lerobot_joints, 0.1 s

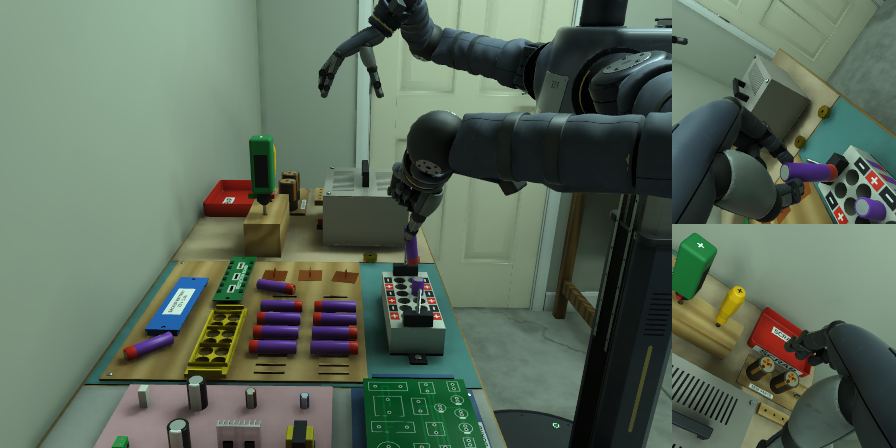R joints 100 47 -71 121 -106 98 -110, 484 -155 287, 0 0 -100, 100 0 0, 96, tips 15 -12 123, 21 106 124, 4 106 125, -13 107 122, -28 104 102. L joints 63 88 -69 123 133 -56 -88, 377 248 135, 24 -26 -93, 19 96 -22, 6, tips 15 -31 124, 16 -60 125, 6 -44 66, -10 -42 58, -22 -41 53. Torso joints 688. Base. Camera 443 1026 430, 6 -93 -35, -100 -6 1
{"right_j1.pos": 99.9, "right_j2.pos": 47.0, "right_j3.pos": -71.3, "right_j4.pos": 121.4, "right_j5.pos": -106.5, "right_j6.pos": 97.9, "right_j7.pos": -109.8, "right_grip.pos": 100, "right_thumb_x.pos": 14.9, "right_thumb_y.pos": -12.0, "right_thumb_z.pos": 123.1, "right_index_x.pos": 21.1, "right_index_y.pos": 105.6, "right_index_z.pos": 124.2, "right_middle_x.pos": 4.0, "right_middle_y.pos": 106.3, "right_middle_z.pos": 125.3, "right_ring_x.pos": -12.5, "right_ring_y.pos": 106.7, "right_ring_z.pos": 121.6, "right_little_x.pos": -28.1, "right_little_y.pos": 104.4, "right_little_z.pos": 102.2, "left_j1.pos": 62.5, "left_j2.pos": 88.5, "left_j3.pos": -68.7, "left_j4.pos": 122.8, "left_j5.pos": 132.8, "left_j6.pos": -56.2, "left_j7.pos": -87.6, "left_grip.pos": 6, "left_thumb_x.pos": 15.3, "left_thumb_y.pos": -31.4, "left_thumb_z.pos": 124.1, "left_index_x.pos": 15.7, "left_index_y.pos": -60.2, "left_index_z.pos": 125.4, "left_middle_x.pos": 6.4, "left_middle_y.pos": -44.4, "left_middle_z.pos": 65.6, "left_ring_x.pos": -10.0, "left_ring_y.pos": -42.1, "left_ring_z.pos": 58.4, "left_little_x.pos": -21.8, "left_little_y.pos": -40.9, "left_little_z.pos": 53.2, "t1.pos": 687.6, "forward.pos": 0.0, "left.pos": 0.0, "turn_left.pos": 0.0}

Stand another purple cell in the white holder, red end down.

{"right_j1.pos": 99.9, "right_j2.pos": 47.0, "right_j3.pos": -71.3, "right_j4.pos": 121.3, "right_j5.pos": -106.5, "right_j6.pos": 97.8, "right_j7.pos": -109.8, "right_grip.pos": 100, "right_thumb_x.pos": 14.9, "right_thumb_y.pos": -12.0, "right_thumb_z.pos": 123.1, "right_index_x.pos": 21.1, "right_index_y.pos": 105.6, "right_index_z.pos": 124.3, "right_middle_x.pos": 3.9, "right_middle_y.pos": 106.3, "right_middle_z.pos": 125.3, "right_ring_x.pos": -12.6, "right_ring_y.pos": 106.7, "right_ring_z.pos": 121.6, "right_little_x.pos": -28.2, "right_little_y.pos": 104.3, "right_little_z.pos": 102.2, "left_j1.pos": 62.4, "left_j2.pos": 87.6, "left_j3.pos": -68.7, "left_j4.pos": 121.6, "left_j5.pos": 133.2, "left_j6.pos": -57.8, "left_j7.pos": -87.4, "left_grip.pos": 0, "left_thumb_x.pos": 16.0, "left_thumb_y.pos": -38.2, "left_thumb_z.pos": 122.3, "left_index_x.pos": 16.5, "left_index_y.pos": -54.1, "left_index_z.pos": 123.5, "left_middle_x.pos": 6.3, "left_middle_y.pos": -44.4, "left_middle_z.pos": 65.4, "left_ring_x.pos": -9.9, "left_ring_y.pos": -41.5, "left_ring_z.pos": 58.9, "left_little_x.pos": -21.4, "left_little_y.pos": -41.0, "left_little_z.pos": 53.0, "t1.pos": 687.6, "forward.pos": 0.0, "left.pos": 0.0, "turn_left.pos": 0.0}
